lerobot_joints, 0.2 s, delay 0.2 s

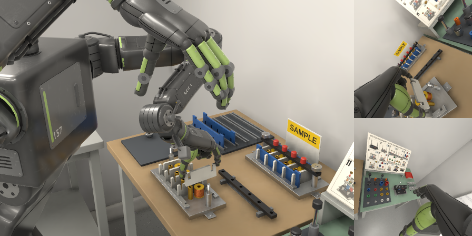R joints 132 51 -82 103 -85 101 -127, 425 -222 1334, 0 0 -100, 100 0 0, 96, tips 15 -12 123, 21 106 124, 4 106 125, -13 107 122, -28 104 102. L joints 93 25 -110 128 64 -115 138, 364 160 965, -8 24 -97, -77 -63 -9, 60, tips 14 4 124, 15 -97 126, 6 -45 64, -10 -42 57, -22 -41 52. Torso joints 469. Base. Camera 563 -725 1542, -25 87 -43, 96 27 -3
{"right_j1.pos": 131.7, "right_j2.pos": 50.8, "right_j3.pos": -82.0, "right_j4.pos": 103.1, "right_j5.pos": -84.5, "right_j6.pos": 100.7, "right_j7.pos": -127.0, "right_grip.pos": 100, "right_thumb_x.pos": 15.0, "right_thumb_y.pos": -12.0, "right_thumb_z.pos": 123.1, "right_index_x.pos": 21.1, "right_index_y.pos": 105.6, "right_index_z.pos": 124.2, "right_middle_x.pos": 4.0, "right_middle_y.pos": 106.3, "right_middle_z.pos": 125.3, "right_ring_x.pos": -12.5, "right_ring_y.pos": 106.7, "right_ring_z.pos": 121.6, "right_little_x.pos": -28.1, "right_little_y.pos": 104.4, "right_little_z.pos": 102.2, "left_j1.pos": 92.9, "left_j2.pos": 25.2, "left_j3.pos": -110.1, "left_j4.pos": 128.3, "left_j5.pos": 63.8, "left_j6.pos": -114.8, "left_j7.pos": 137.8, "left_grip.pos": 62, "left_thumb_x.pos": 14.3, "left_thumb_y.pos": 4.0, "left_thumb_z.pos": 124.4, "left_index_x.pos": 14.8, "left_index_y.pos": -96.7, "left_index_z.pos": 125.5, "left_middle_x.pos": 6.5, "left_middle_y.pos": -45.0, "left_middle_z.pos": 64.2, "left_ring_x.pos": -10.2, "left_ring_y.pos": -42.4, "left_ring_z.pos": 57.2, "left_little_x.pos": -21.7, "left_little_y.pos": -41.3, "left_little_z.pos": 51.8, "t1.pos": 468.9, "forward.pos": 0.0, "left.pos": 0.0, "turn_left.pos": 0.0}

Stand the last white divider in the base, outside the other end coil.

{"right_j1.pos": 131.7, "right_j2.pos": 50.7, "right_j3.pos": -81.9, "right_j4.pos": 102.8, "right_j5.pos": -84.5, "right_j6.pos": 100.7, "right_j7.pos": -127.1, "right_grip.pos": 100, "right_thumb_x.pos": 14.9, "right_thumb_y.pos": -12.0, "right_thumb_z.pos": 123.1, "right_index_x.pos": 21.1, "right_index_y.pos": 105.6, "right_index_z.pos": 124.3, "right_middle_x.pos": 3.9, "right_middle_y.pos": 106.3, "right_middle_z.pos": 125.3, "right_ring_x.pos": -12.6, "right_ring_y.pos": 106.7, "right_ring_z.pos": 121.6, "right_little_x.pos": -28.2, "right_little_y.pos": 104.3, "right_little_z.pos": 102.2, "left_j1.pos": 93.9, "left_j2.pos": 21.6, "left_j3.pos": -113.8, "left_j4.pos": 126.1, "left_j5.pos": 65.8, "left_j6.pos": -112.0, "left_j7.pos": 141.8, "left_grip.pos": 46, "left_thumb_x.pos": 14.6, "left_thumb_y.pos": -4.2, "left_thumb_z.pos": 125.9, "left_index_x.pos": 15.0, "left_index_y.pos": -88.3, "left_index_z.pos": 126.8, "left_middle_x.pos": 6.5, "left_middle_y.pos": -45.0, "left_middle_z.pos": 64.1, "left_ring_x.pos": -10.5, "left_ring_y.pos": -41.8, "left_ring_z.pos": 57.0, "left_little_x.pos": -21.4, "left_little_y.pos": -41.3, "left_little_z.pos": 51.7, "t1.pos": 467.4, "forward.pos": 0.0, "left.pos": 0.0, "turn_left.pos": 0.0}
